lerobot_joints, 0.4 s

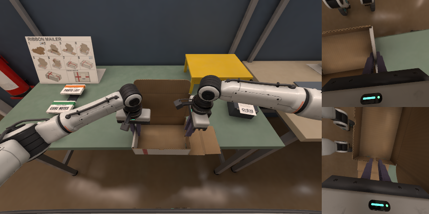R joints 76 38 -91 105 78 -79 159, 426 -124 77, 1 8 -100, 100 0 1, 22. L joints 53 25 -68 95 55 -100 62, 440 118 34, 1 7 -100, 0 100 7, 12. Torso joints 393. Base. Head 0 50. Camera 145 1 578, 65 0 -76, 0 -100 0
{"right_j1.pos": 75.7, "right_j2.pos": 37.6, "right_j3.pos": -91.4, "right_j4.pos": 105.4, "right_j5.pos": 77.6, "right_j6.pos": -79.0, "right_j7.pos": 158.6, "right_grip.pos": 17, "left_j1.pos": 53.0, "left_j2.pos": 25.0, "left_j3.pos": -68.4, "left_j4.pos": 95.5, "left_j5.pos": 54.8, "left_j6.pos": -99.8, "left_j7.pos": 61.7, "left_grip.pos": 9, "t1.pos": 392.9, "forward.pos": 0.0, "left.pos": 0.0, "turn_left.pos": 0.0, "pan.pos": -0.1, "tilt.pos": 49.8}

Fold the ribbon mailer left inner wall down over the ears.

{"right_j1.pos": 76.5, "right_j2.pos": 39.4, "right_j3.pos": -89.0, "right_j4.pos": 108.1, "right_j5.pos": 80.5, "right_j6.pos": -79.1, "right_j7.pos": 157.7, "right_grip.pos": 0, "left_j1.pos": 51.6, "left_j2.pos": 27.7, "left_j3.pos": -66.9, "left_j4.pos": 96.6, "left_j5.pos": 56.7, "left_j6.pos": -96.6, "left_j7.pos": 60.1, "left_grip.pos": 6, "t1.pos": 391.7, "forward.pos": -0.1, "left.pos": -0.1, "turn_left.pos": 0.0, "pan.pos": -0.1, "tilt.pos": 49.8}
